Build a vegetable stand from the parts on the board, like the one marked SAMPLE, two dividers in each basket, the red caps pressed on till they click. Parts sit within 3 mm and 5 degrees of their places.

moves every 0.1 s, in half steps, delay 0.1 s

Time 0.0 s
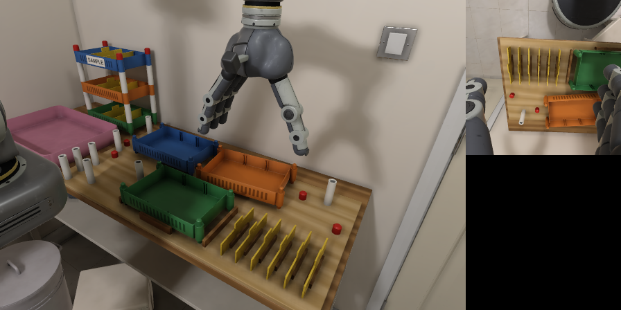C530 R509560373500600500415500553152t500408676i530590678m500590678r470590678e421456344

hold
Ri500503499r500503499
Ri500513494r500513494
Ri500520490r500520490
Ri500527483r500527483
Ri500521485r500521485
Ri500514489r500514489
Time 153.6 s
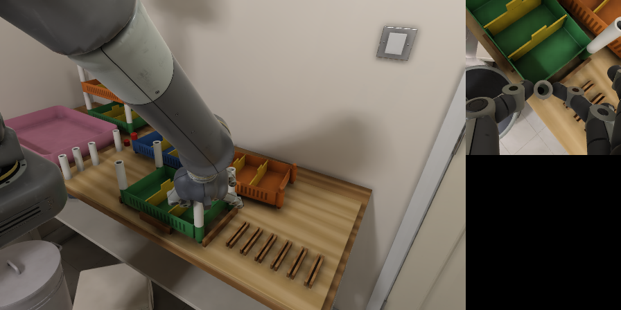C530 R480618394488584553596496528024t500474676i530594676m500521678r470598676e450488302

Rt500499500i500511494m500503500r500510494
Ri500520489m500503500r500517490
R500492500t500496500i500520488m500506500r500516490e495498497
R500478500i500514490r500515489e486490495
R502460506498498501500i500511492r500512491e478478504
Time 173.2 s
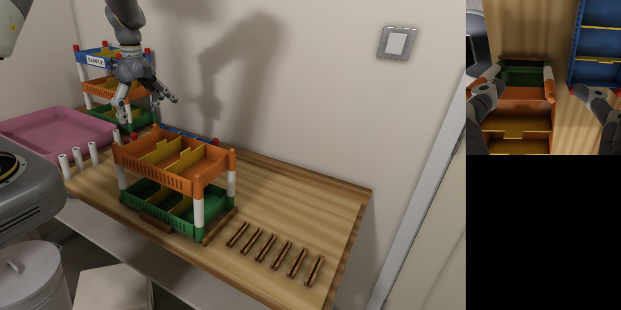C530 R425594472501600501554498584090t500436676i530622659m500549678r470625657e437472392

R437546573504498499500t500510500m500488500
R437546573t500510500m500488500
R437544573504500499500t500509500m500489500
R437544573t500511500m500494500e479554574
R437546573t500512500m500496500
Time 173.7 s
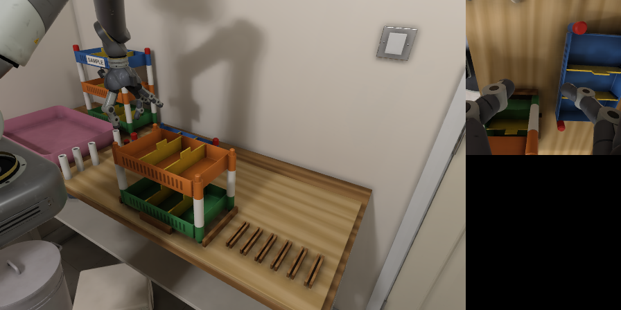C530 R407607493502600502553497585060t500449676i530622659m500532678r470625657e433486415

R438546575504500499500t500512500
R438544575t500512500
R441542570t500502499i500502498m500496499
R447538564t500507498i500499500m500487496r500497502
R459532553t500503499i500503498m500498499r500499500
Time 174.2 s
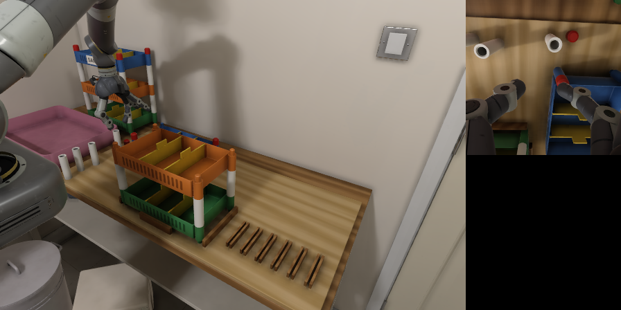C530 R391619511503600503553496584043t500463676i530622659m500529678r470625657e423500430

R471522537t500509498i500502498m500492498r500498502e478536525
R483512521504500499500t500503501i500505496m500507502r500503498e491522513
R494504508i500505496m500507502e499506502
Rr500501499
hold
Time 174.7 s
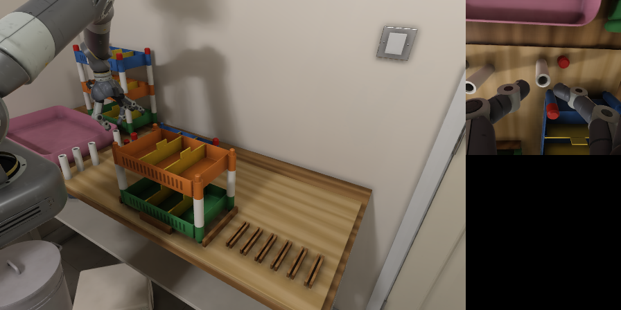C530 R384624520503600504553495584036t500468676i530623658m500528678r470624657e417509437

Ri500501499
R502510499
R502530499501500502500r500502498
R500542500t500503499i500499501m500497499r500501499
R502540501t500506498i500496504m500492498r500499501
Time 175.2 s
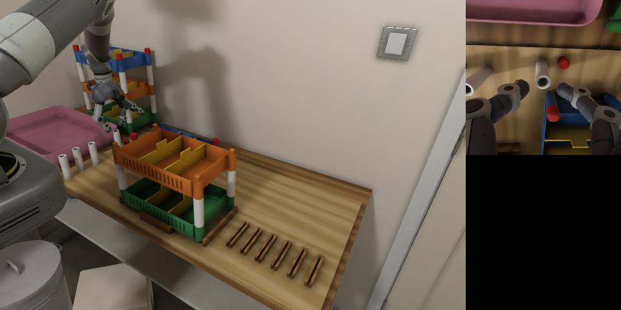C530 R384628520502600504553495584038t500468676i530625657m500529678r470623659e417512438

R502530501t500501500i500499500m500499500r500502498
R502518499t500503499i500499501m500496499r500501499
R500508500t500501501i500502498m500501501r500503497
R500502500t500502500i500501499m500497500r500502498
Rt500505499i500496503m500492498r500499500
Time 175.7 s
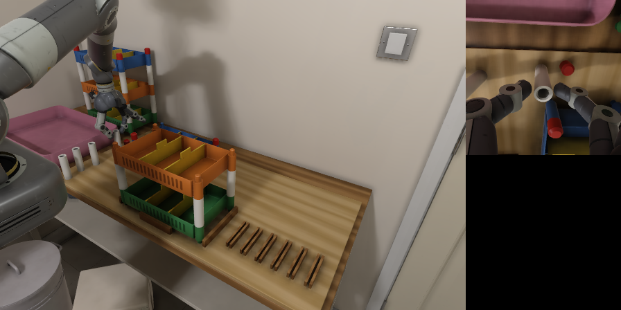C530 R384634520502600504553495584030t500472675i530624658m500525677r470622660e417515440

Rt500501500i500502498m500498500r500503497
Rt500504499i500503498m500495499r500502498
Rt500507498i500501500m500491497r500500499
Rt500509498i500495504m500488496r500496504
Ri500491507r500494504
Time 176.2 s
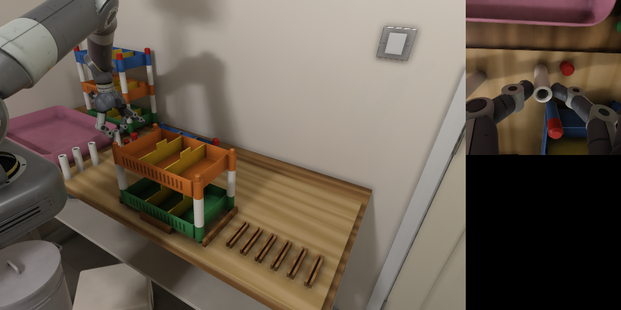C530 R384634520502600505553495584021t500475675i530620661m500519676r470616664e417515440

Rt500508498i500492506r500495504
Ri500495504m500489497r500493505
Ri500498502r500492505
Rt500508498m500488496r500496502
R500498500i500499501r500498501
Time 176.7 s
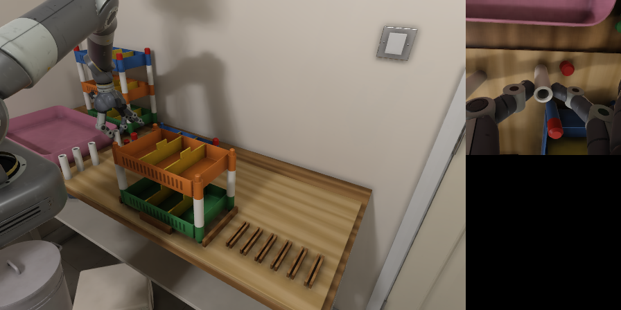C530 R384634520502600505553495584020t500476675i530609670m500520677r470606672e417515440

R500486500r500496502
R501470498
R508454492
R517446481r500496502
R531440471
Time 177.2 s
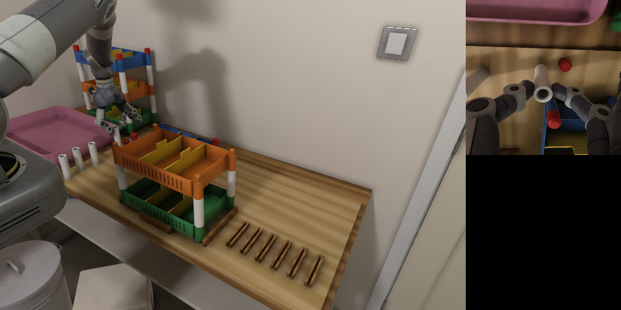C530 R385627519502600505553495584020t500476675i530608670m500520677r470601674e419507436

R543440459e538444456
R551436451r500497501e543440447
R559434442e541436439
R560432440
R560432440r500498501
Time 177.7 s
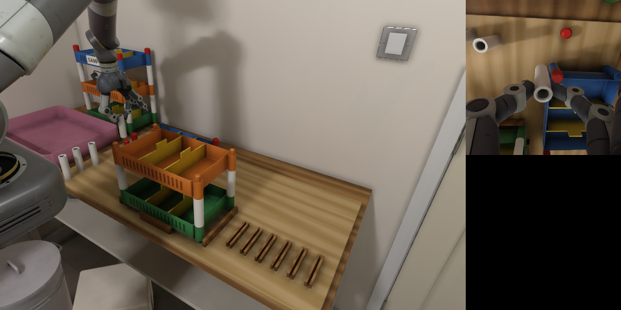C530 R399609506502600505553494584020t500476675i530608670m500520677r470597676e429489420

R561432442
R561432442
R561432442e518450424
R560432440e514454423
R561432442
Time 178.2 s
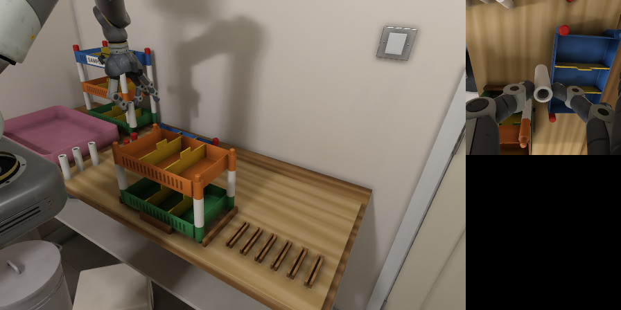C530 R415590489502600506553494584020t500476675i530608670m500520677r470595676e434474398

R561432442
R561432442
R559436442
R553446450
R543460459e491482453
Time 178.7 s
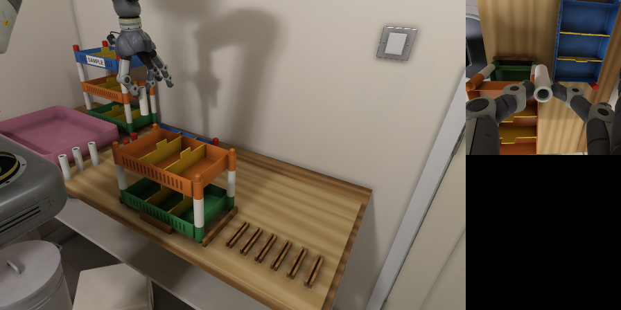C530 R432572473503600505553494584020t500476675i530608670m500520677r470595676e430462378

R537480467e497490468
R530498473
R515516486
R505526496
R500520500
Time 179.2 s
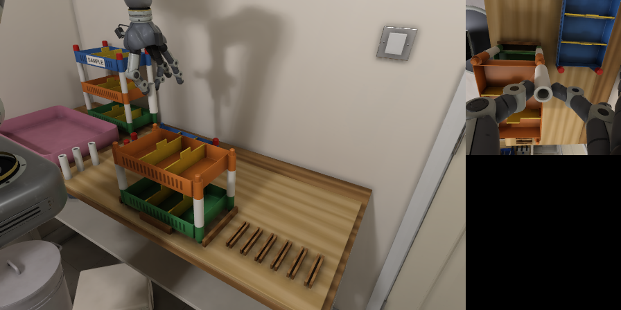C530 R439571466502600505553495584020t500476675i530608670m500520677r470595676e430461373

hold
hold
R500500500
R501504502
R502516499501500502500
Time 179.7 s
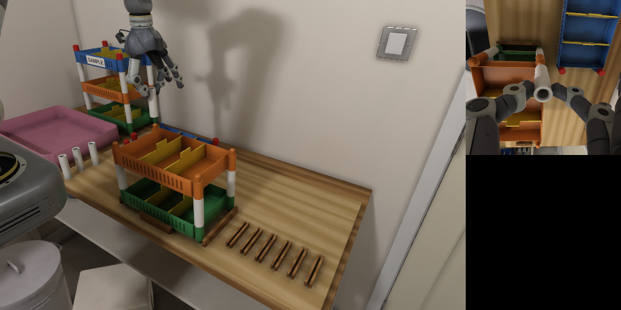C530 R439573466502600505553495584020t500476675i530608670m500520677r470595676e431462374

R501528498
R501528498
R500520500
R498514501
R500514500
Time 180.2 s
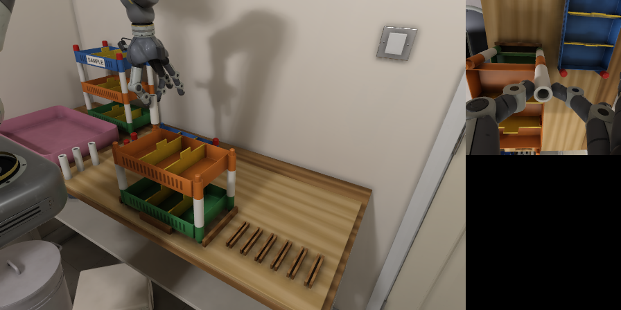C530 R439579466501600505553495584020t500476675i530608670m500520677r470595676e433463376

R500516500
R500514500
R500512500
R500510500
R500506500
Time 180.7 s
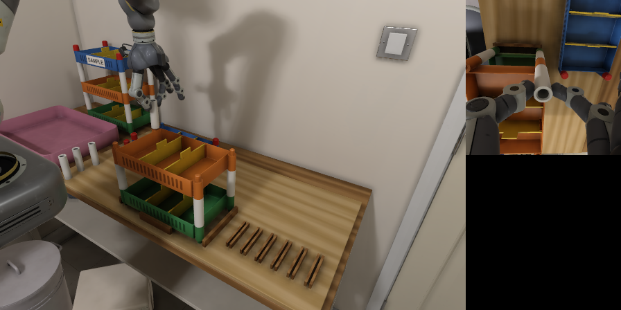C530 R439583466501600505553495584020t500476675i530608670m500520677r470595676e435464377

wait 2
Rt500504499m500494498
Rt500501500m500499500
R500498500t500498500m500501500
Rt500497500m500502500
Rm500502500
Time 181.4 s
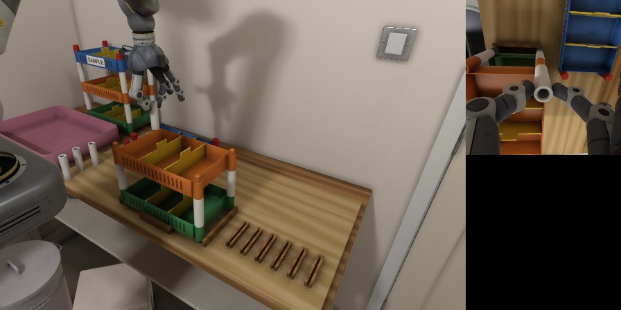C530 R439583466501600505553495584023t500475676i530608670m500521677r470595676e435464377

hold
Rt500499500i500505497m500502500r500508496
Rt500499500i500509493m500502500r500517491
R500492500t500495500i500511491m500506500r500522486
R500478500i500509492r500519487
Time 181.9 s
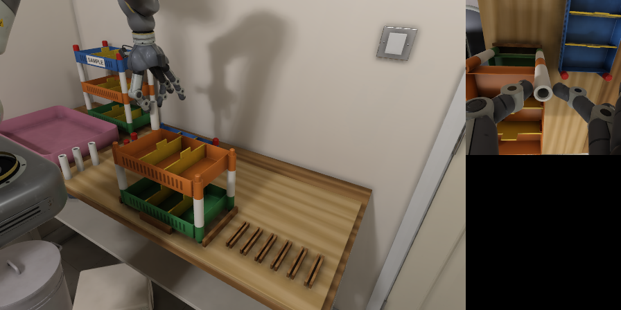C530 R439583466501600505553495584028t500473676i530612667m500524677r470607671e434464377

R497464503i500507494m500504501r500513490
R492454508501500502500r500508494
R485456521i500505496e496498499
R477470531501502502500r500502498
R468498542501504502500
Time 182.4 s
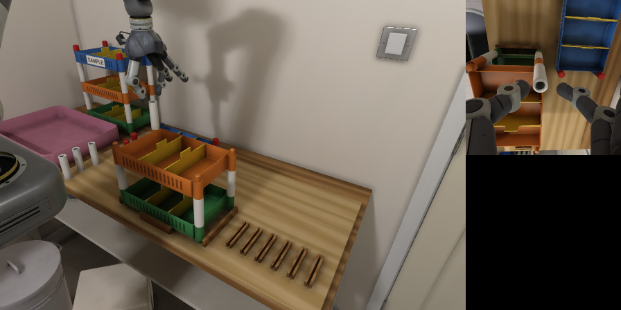C530 R437572469501600505554495584038t500468676i530615665m500529678r470623659e432463376

R460526551501504502500i500505496r500503497
R455546556503504503500i500505496
R456558558505504503500i500505496
R454562560505504503500i500505495
R451564563505506503500i500505496e515546570
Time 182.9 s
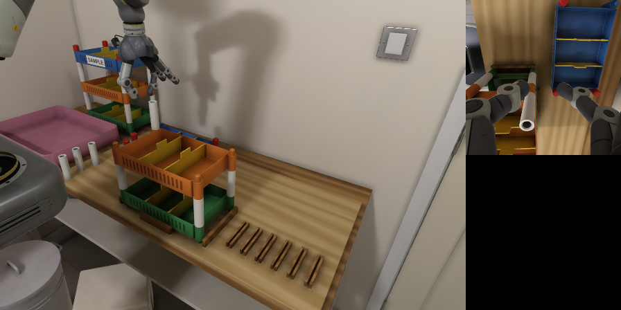C530 R425582484498600507557495582038t500468676i530621661m500529678r470622659e436472393

R451566561505506503500
R454566560505504503500
R453564561505504503500i500504496
R453564561505504503500
R453564563505504503500
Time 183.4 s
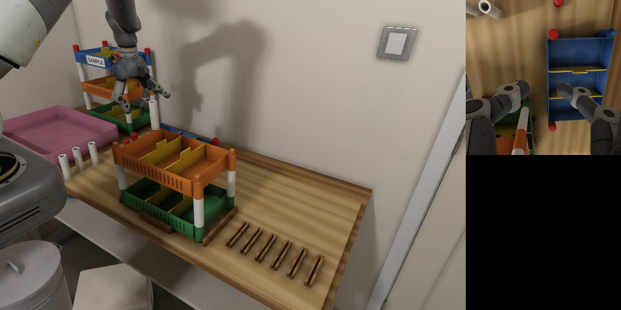C530 R412601501496599509561495579038t500468676i530622659m500529678r470622659e436486413

R453564563507506502500i500504496
R453564561507506502500e481560559
R453564561505504503500
R456566560505504503500
R456568560507504502500
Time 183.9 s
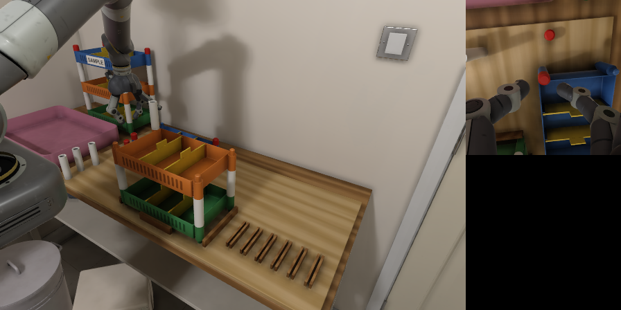C530 R399619518494599512565495576038t500468676i530622660m500529678r470622659e429504430

R459566553506504500500
R469564544504504501500
R478554533
R487540520504502501500
R492524510
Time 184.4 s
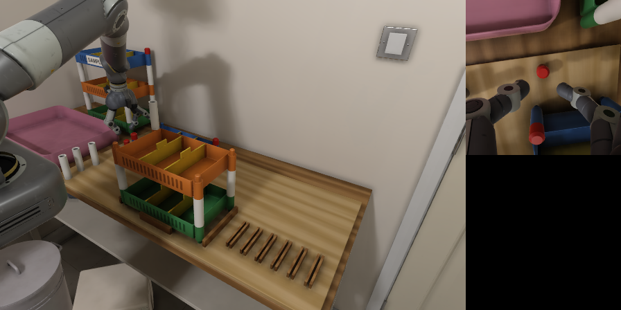C530 R389636531493599514567494574038t500468676i530622660m500529678r470622659e421519440

hold
R502502501
hold
hold
R500498500
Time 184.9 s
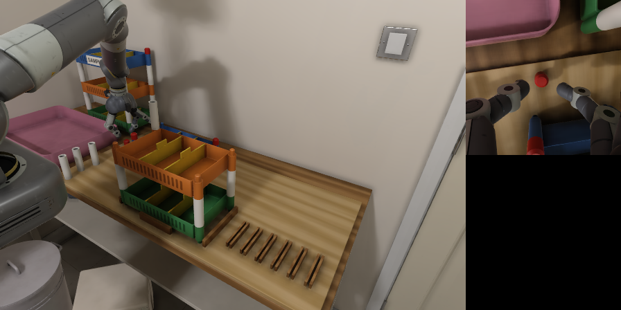C530 R389638531493598516568493573038t500468676i530622660m500529678r470622659e421520440

hold
R500498500
R500498500
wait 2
R500524500
R500548500i500503497m500499500r500503498e505536509
R500550500t500503499i500502498m500494498r500501499
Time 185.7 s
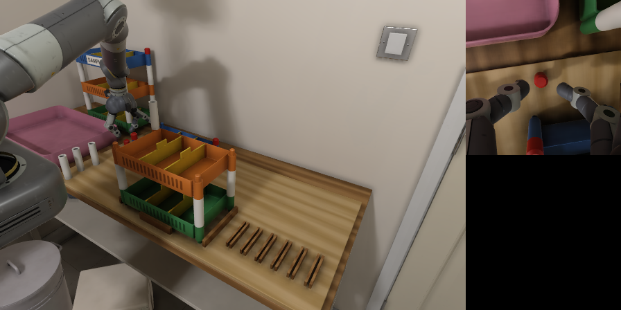C530 R389640532493598516568493573038t500468676i530622660m500529678r470622659e421521441

R502536501t500503500i500503497m500497500r500502498
R500520500t500502500i500503497m500497499r500501499
R500512500t500504499i500501499m500494498r500496503
Rt500500501i500504496m500499500r500500499
R502502499t500503500i500503497m500496500r500499501
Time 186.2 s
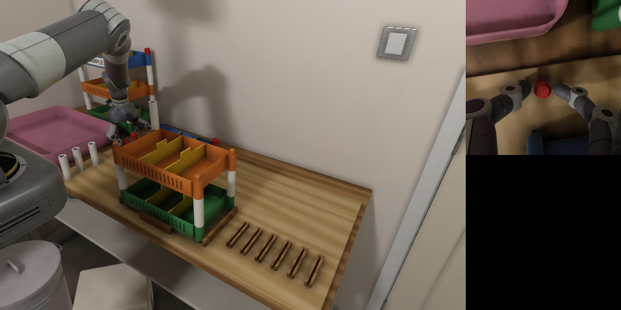C530 R389649532493598516568493573028t500472675i530620662m500523676r470622659e421528442

Rt500500501i500505495m500501501r500503498
Rt500504499i500503497m500496499r500499502
Rt500504500i500506495m500498501r500501499
Rt500504500
Rt500499500m500501500
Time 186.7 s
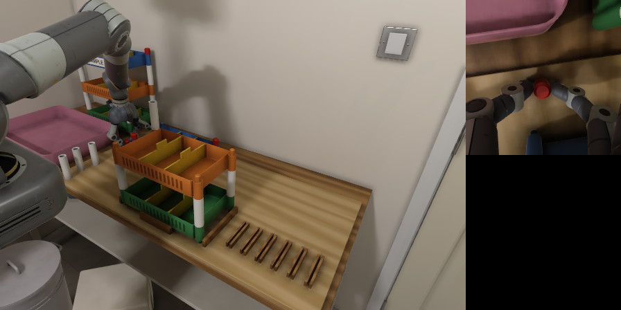C530 R389649532493598516568493573023t500475675i530621661m500521678r470623658e421528442

Rt500501499i500501499m500496498r500499501
Rt500504498i500496503m500491496r500493506
Rt500507498i500491507m500490497
Ri500491507m500492498r500492506
Rt500507498i500494504r500492506
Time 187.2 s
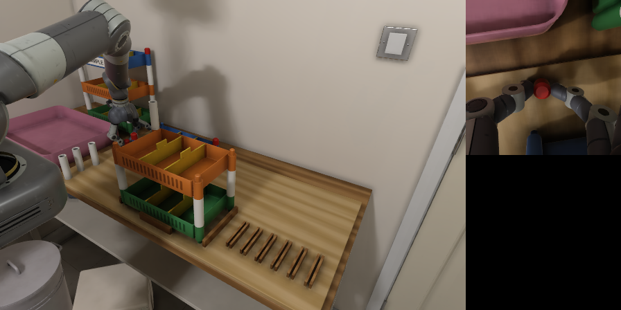C530 R389649532493598516568493573021t500475675i530614666m500519677r470618662e421528442

Ri500498502m500491497r500492506
Rr500492505
Ri500501499r500492505
Rr500492505
Ri500498501r500492505
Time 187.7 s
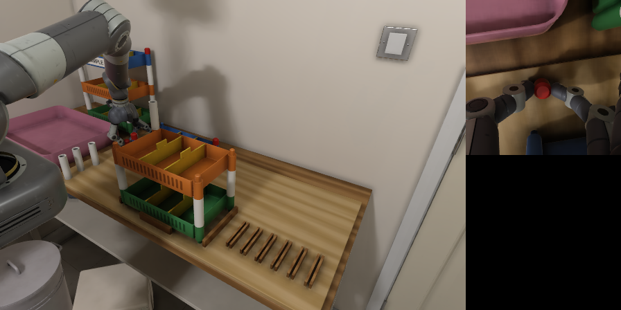C530 R389649532493598516568493573020t500476675i530608670m500520677r470606671e421528442

Ri500496502r500493503
R499502498i500495503r500496502
Ri500495503r500497501
Ri500496502r500496502
hold
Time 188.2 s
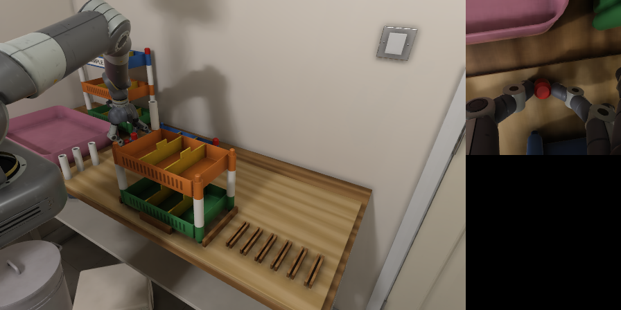C530 R389650532493598516568493573020t500476675i530602673m500520677r470598675e421528442

hold
R500486500i500498501
R500468500
R502446501500502500500
R507430502
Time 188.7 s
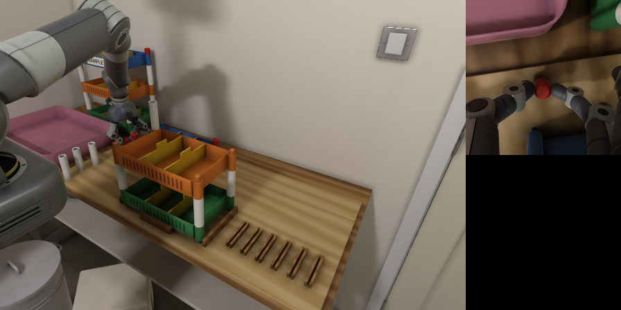C530 R389645532493598516568493573020t500476675i530599675m500520677r470595677e421523441

R514416506500506500500
R521410509498512501500
R533416514498520501500
R547434520500526500500e509476487
R556456524500532500500e511494495
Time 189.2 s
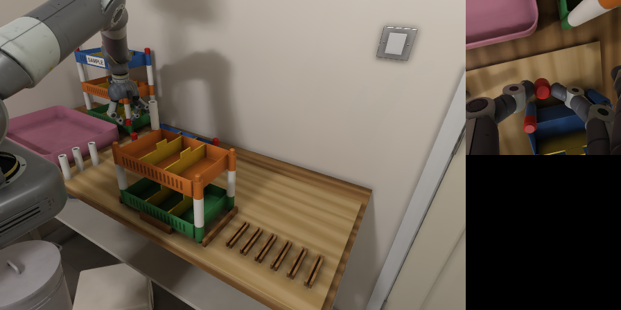C530 R395622534495598517577493564020t500476675i530599675m500520677r470595677e423511436

R564470528500534500500
R564480528500536500500
R562482529500536500500
R561484527500534500500
R559488525500532500500
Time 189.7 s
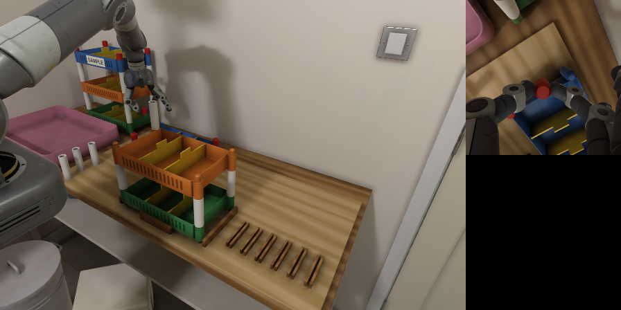C530 R413615542500598517594494535020t500476675i530599675m500520677r470595677e423514438

R550496522499528498500
R540508516499522498500
R526520511502514499500
R519530507502510499500
R509534504
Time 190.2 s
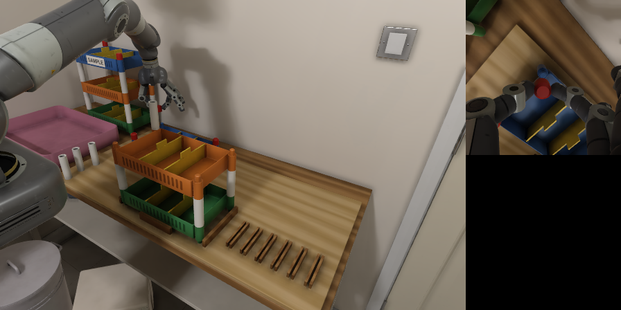C530 R424617547504599517599494514020t500476675i530599675m500520677r470595677e422522440

R501532502
R500520500
hold
hold
hold
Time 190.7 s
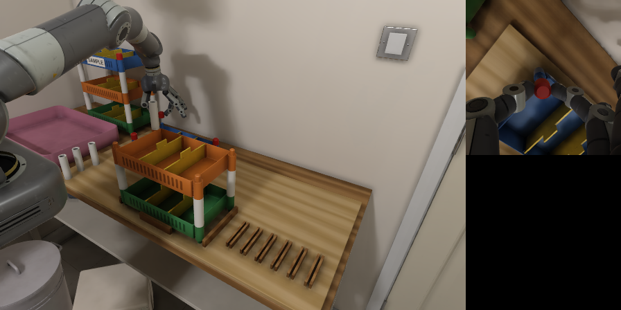C530 R425622547505598517599493513020t500476675i530599675m500520677r470595677e422524441

R498516501
R498530501501502502500
R498530501
R501518502500500500500
R500514500
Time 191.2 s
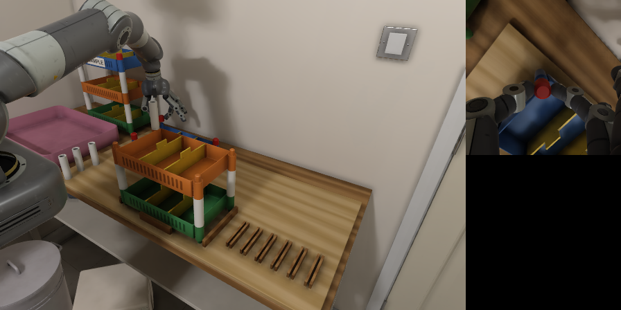C530 R425628547504598517599494512020t500476675i530599675m500520677r470595677e422528442

R500516500
R500516500
R500514500
R500512500
R500510500
